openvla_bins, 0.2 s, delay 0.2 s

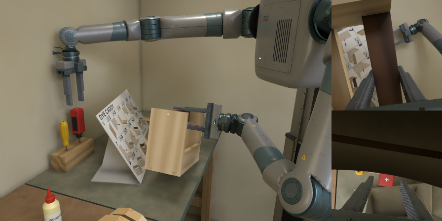R -381 -43 1053, -1 95 30, 34 -28 90, 62. L 40 21 956, -93 -12 34, 11 -99 -4, 50. Base. Camera 538, 0 -95 -30

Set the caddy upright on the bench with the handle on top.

128 128 128 128 128 128 123 126 138 125 145 130 122 79 128 128 128
